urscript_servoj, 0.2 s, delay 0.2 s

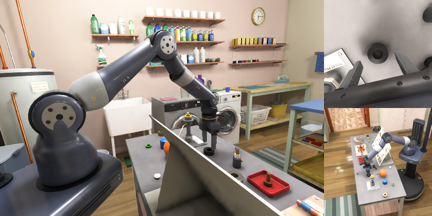R joints 33 67 58 0 55 -160, 550 -312 857, 0 0 -100, -80 -60 0, 74. Torso joints 578. Base. Camera -183 -409 1216, 88 41 -23, 41 -91 -7
servoj([0.5676, 1.1769, 1.0135, 0.0026, 0.9527, -2.7874])
rq_move(83)
set_torso([0.578])
set_base([0.000, 0.000, 0.0000])

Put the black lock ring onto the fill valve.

servoj([0.5676, 1.2517, 0.9891, 0.0027, 0.9039, -2.7879])
